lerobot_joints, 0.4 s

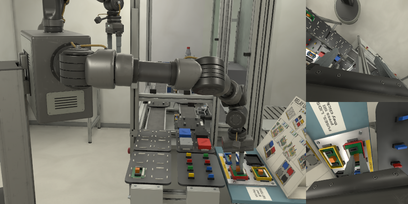R joints 89 25 -120 63 -56 8 72, 658 -306 40, 13 1 -99, -87 49 -11, 15. L joints -19 142 49 126 -67 47 168, 376 292 437, 0 0 -100, 0 100 0, 110. Torso joints 936. Base. Camera -149 -1172 598, 43 86 -26, 90 -45 2
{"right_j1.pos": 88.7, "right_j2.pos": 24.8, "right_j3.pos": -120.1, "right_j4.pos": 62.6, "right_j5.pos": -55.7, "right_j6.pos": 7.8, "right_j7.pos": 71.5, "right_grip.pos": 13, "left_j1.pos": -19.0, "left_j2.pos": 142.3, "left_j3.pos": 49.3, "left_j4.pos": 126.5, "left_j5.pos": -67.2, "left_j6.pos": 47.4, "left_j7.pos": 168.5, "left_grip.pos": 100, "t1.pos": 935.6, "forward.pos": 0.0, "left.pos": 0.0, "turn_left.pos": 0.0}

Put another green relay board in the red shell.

{"right_j1.pos": 87.0, "right_j2.pos": 20.0, "right_j3.pos": -122.3, "right_j4.pos": 52.3, "right_j5.pos": -58.4, "right_j6.pos": 15.9, "right_j7.pos": 67.5, "right_grip.pos": 0, "left_j1.pos": -19.1, "left_j2.pos": 142.2, "left_j3.pos": 49.2, "left_j4.pos": 126.3, "left_j5.pos": -67.3, "left_j6.pos": 47.3, "left_j7.pos": 168.2, "left_grip.pos": 100, "t1.pos": 935.5, "forward.pos": 0.0, "left.pos": 0.0, "turn_left.pos": 0.0}
